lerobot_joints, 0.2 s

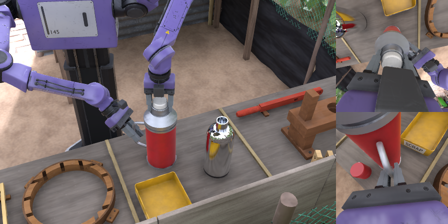R joints 77 -2 71 84 29 38 45, 452 239 109, 35 66 -67, 88 -47 0, 15. L joints 153 43 16 109 -33 -73 41, 475 321 267, 0 -1 -100, -11 -99 1, 57. Torso joints 804. Camera 1413 299 1110, -73 4 -68, 6 100 -1
{"right_j1.pos": 77.3, "right_j2.pos": -1.5, "right_j3.pos": 70.9, "right_j4.pos": 84.0, "right_j5.pos": 29.4, "right_j6.pos": 37.5, "right_j7.pos": 44.6, "right_grip.pos": 15, "left_j1.pos": 152.6, "left_j2.pos": 43.5, "left_j3.pos": 15.6, "left_j4.pos": 108.6, "left_j5.pos": -33.2, "left_j6.pos": -72.9, "left_j7.pos": 41.1, "left_grip.pos": 61, "t1.pos": 803.5}

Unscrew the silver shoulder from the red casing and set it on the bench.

{"right_j1.pos": 77.2, "right_j2.pos": -1.5, "right_j3.pos": 70.8, "right_j4.pos": 83.9, "right_j5.pos": 29.5, "right_j6.pos": 37.3, "right_j7.pos": 44.5, "right_grip.pos": 0, "left_j1.pos": 154.7, "left_j2.pos": 35.5, "left_j3.pos": 9.3, "left_j4.pos": 108.5, "left_j5.pos": -26.6, "left_j6.pos": -66.0, "left_j7.pos": 67.4, "left_grip.pos": 50, "t1.pos": 804.3}
